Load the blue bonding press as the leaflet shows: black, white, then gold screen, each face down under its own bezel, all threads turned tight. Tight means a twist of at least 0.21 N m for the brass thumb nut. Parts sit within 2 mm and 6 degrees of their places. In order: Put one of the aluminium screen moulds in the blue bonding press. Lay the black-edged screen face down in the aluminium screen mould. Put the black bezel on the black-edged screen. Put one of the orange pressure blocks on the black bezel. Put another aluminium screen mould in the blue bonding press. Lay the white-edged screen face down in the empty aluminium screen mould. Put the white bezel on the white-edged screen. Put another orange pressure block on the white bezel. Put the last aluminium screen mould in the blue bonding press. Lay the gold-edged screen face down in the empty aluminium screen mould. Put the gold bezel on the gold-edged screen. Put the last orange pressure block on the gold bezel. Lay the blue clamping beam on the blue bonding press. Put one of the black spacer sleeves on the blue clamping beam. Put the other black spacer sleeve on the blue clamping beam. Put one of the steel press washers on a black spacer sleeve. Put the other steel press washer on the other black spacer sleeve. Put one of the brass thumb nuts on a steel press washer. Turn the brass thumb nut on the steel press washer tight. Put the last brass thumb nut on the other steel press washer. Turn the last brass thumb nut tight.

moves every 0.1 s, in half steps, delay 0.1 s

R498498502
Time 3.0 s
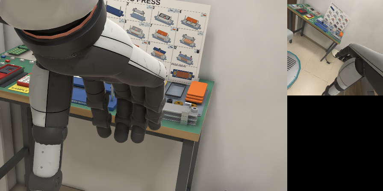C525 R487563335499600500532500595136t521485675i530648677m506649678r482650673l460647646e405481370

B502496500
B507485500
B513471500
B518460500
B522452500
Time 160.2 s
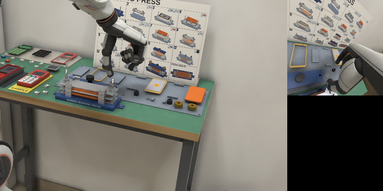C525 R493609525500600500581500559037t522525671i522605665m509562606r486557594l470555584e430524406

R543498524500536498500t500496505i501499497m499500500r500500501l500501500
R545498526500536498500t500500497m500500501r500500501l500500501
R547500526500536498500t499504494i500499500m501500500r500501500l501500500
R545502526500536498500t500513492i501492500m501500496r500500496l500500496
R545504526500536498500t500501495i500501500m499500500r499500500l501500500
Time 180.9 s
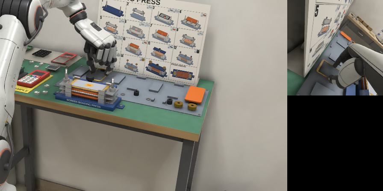C525 R470624559500600499596500471018t521538677i521593678m510562591r486559581l469559573e429553461

R500464494500492500500
R500452494502480500500
R501448488502472502500
R501446482502466502500
R501450476502464500500
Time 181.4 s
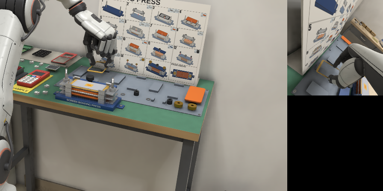C525 R470614558500600499599500484019t521538677i521593678m510564589r486560579l469560572e429547455

R498454470502462500500
R498460464502462500500
R498464458502464502500
R498470454502464502500
R500476452502464500500
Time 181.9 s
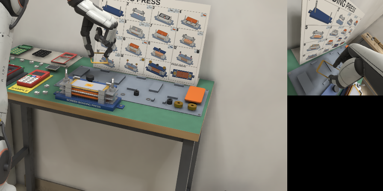C525 R470603550499600500598501520019t521538677i521593678m510564589r486560579l469560572e429533435

R499480448502464500500
R497482448502464502500
R499486446502462502500
R499490446502464502500
R499492446502464502500
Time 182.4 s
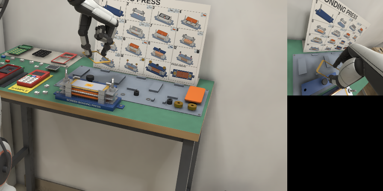C525 R469599537498600500585501553019t521538677i521593678m510564589r486560579l469560572e428525412

R497494448502464502500
R497498446502464502500
R499502446502464502500
R499506448502464502500
R497510450500464502500
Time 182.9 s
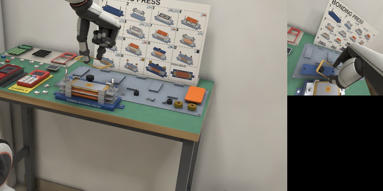C525 R468598523497600501561501579019t521539677i521593678m510564589r486560579l469560572e425523393

R498518454500462502500
R500530458500462502500
R500540468500470502500
R501544480500482502500
R501534490500492502500
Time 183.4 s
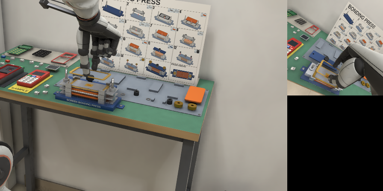C525 R467605511496600500532501595019t521539677i521593678m510564589r486560579l469560572e421524385

R500516496
R500504500500500500500
R500500500
hold
hold
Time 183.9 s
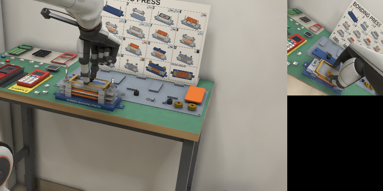C525 R467610510495600500528501596019t521539677i521593678m510564589r486560579l469560572e421524386

hold
hold
R500500500
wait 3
R498502498
R498504496502500500500
hold
R500502498
R500506500
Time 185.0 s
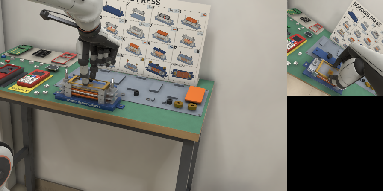C525 R467610510495600501528500596019t521539677i521593678m510564589r486560579l469560572e421524385

R500508500
R500510500
R500510498
R500508498
hold
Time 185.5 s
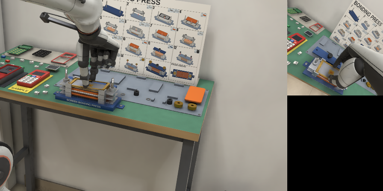C525 R467612510496600501528500596019t521538677i521593678m510564589r486560579l469560572e421523385

R500502500
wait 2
Rt501513497i501489497m499500501r499501501l501499501
Rt501505498i501496498m499500503r500499505l501498505
Rt500497499i500505499m499500508r500497512l501497509
Rt500494500i500508500m500498509r500499508l501498507
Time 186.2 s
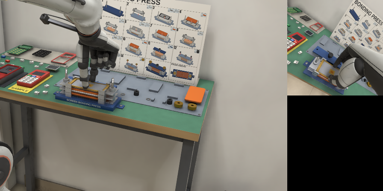C525 R467613510495600501528500596019t521538677i521593678m509564590r486560581l469559574e421524386

Rt500493501i500508501m500499507r500499504l500499503
Rt500494501r500500503l500500502
Rt500495500i500501500m500500503r500499504l500500502
Ri499499500m500500503r500500503l501500502
R502492500t500501500m500500503r500500502l501500502
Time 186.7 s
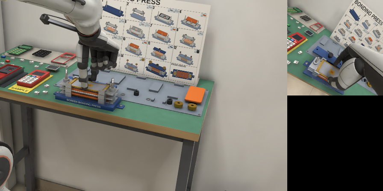C525 R467613510495600501528500596031t521530677i522602678m509562601r486557593l469556582e421524386

R502480500500502500500i500499500m500500503
R508464500500506500500m500500503l500499502
R518448501500512500500m500500503
R536444506500520500500
R555458511498528500500
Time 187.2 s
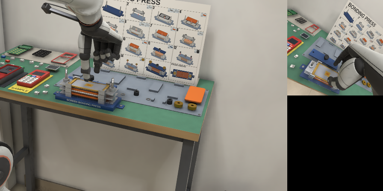C525 R470604511496600502535500594029t521532677i522601678m509562605r486557594l469555585e420524385

R569474517498534500500
R575486518498536500500
R577494518498536498500
R579498516498536496500
R579500516498536496500
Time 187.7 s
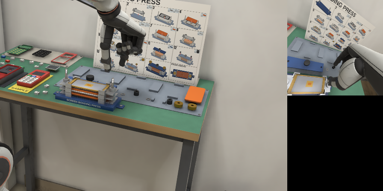C525 R489599515495600501562502578029t521532677i522601678m509562606r486557594l469555585e425523393

R577500516498536498500
R577500518498536496500
R577500518500536496500
R577500518500536496500
R577500516498536496500
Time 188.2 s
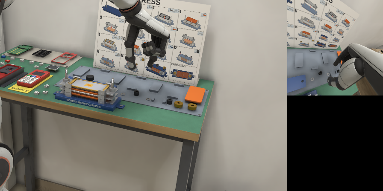C525 R510599519496600501585502553029t521532677i522601678m509562606r486557594l469555585e432524406

R577500516498536498500
R577502516498534498500
R577502516498534496500
R577504518498536496500
R575508518498536498500
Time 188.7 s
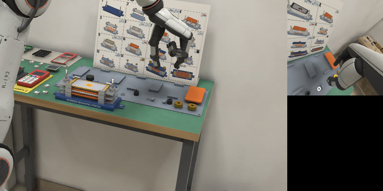C525 R531599524498600501598502522029t521532677i522601678m509562606r486557594l469555585e443530422

R575514516498536498500
R573520514498536496500
R569530515500534496500
R563542515500532498500
R553558511498532498500
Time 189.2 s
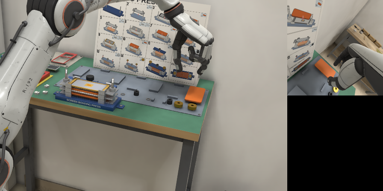C525 R549604528499600500600501491029t521532677i522601678m509562606r486557594l469555585e457543440

R534564508498524498500
R518558505500514498500
R508540502500506498500
R500520498
R498506498
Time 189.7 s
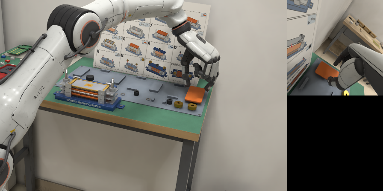C525 R558619530499600499596501473029t521532677i522601678m509562606r486557594l469555585e464555450

hold
hold
R498506500t500503500i500497500
R498514498500502500500t500504499i500495499m500500499r500500499l501500499
R498516498t500502500i500498500m499500500r500499500l501500500
R498514498
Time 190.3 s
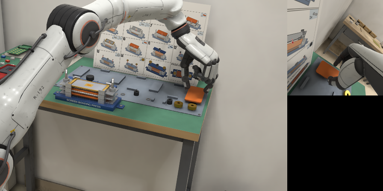C525 R558621530499600499596500472025t521534677i522599678m509562605r486557594l470555585e464555450

R498508500m500500501
R498506500
Rr500501500
hold
Ri499499500
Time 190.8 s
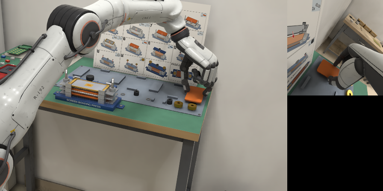C525 R557624530499600499596500472025t521534677i522599678m509561606r486557594l470555585e464556450

hold
Rt500503500i499496500
Rt500505500i500493500
Rt500505500
Rt500506500i500491499
Rt501506500i501490499
Rt500506499i501491499
Rt501504499i501495499
